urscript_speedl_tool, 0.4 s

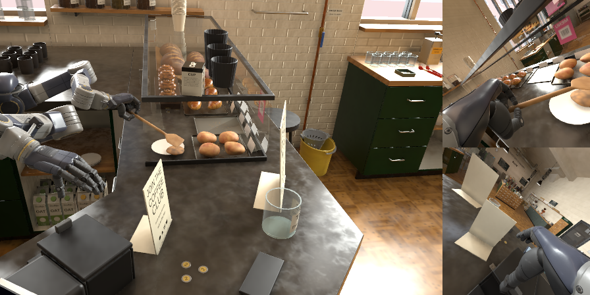R -317 548 744, 37 93 -5, 92 -38 -14, 96, tips 15 -12 123, 21 106 124, 4 106 125, -13 107 122, -28 104 102. L -309 626 1354, 38 87 31, -50 48 -72, 1, tips 18 -34 107, 19 -55 108, 7 -45 62, -10 -43 55, -22 -42 50. Camera 750, 3 49 87, 100 -5 0

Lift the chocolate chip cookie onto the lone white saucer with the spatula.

speedl(in_tool([0.000, 0.000, 0.000, 0.00, 0.00, 0.00]), a=5) # right
rq_move(0) # right
set_thumb([0.000, 0.000, 0.000]) # right
set_index([0.000, 0.000, 0.000]) # right
set_middle([0.000, 0.000, 0.000]) # right
set_ring([0.000, 0.000, 0.000]) # right
set_little([0.000, 0.000, 0.000]) # right
speedl(in_tool([-0.006, 0.052, 0.011, -0.51, 0.10, -0.50]), a=5) # left
rq_move(255) # left
set_thumb([0.000, 0.000, 0.000]) # left
set_index([0.000, 0.000, 0.000]) # left
set_middle([0.000, 0.000, 0.000]) # left
set_ring([0.000, 0.000, 0.000]) # left
set_little([0.000, 0.000, 0.000]) # left
